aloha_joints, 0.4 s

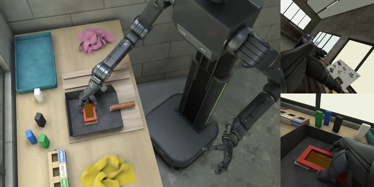R joints 7 21 -18 85 13 -40 56, 546 -208 43, 22 44 -87, 89 -46 0, 36, tips 13 6 104, 13 72 105, 5 38 53, -8 36 47, -18 35 43. L joints -46 20 13 118 54 28 48, 354 363 242, 94 -35 1, -33 -91 -26, 81, tips 13 10 103, 18 -89 104, 3 -89 105, -11 -90 102, -24 -88 86. Torso joints 885. Base. Camera 811 451 1344, -34 -37 -86, -77 64 2
[-0.803, 0.343, 0.227, 2.066, 0.951, 0.494, 0.837, 1.00, 0.013, 0.010, 0.103, 0.018, -0.089, 0.104, 0.003, -0.089, 0.105, -0.011, -0.090, 0.102, -0.024, -0.088, 0.086, 0.122, 0.363, -0.306, 1.475, 0.220, -0.703, 0.978, 0.45, 0.013, 0.006, 0.104, 0.013, 0.072, 0.105, 0.005, 0.038, 0.053, -0.008, 0.036, 0.047, -0.018, 0.035, 0.043, 0.885, 0.000, 0.000, 0.000]

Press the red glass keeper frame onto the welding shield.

[-0.803, 0.343, 0.227, 2.065, 0.951, 0.494, 0.838, 1.00, 0.013, 0.010, 0.103, 0.018, -0.089, 0.104, 0.003, -0.089, 0.105, -0.011, -0.090, 0.102, -0.024, -0.088, 0.086, 0.134, 0.350, -0.310, 1.477, 0.193, -0.734, 0.982, 0.26, 0.013, 0.019, 0.104, 0.013, 0.060, 0.105, 0.005, 0.037, 0.054, -0.008, 0.035, 0.048, -0.018, 0.034, 0.043, 0.885, 0.000, 0.000, 0.000]
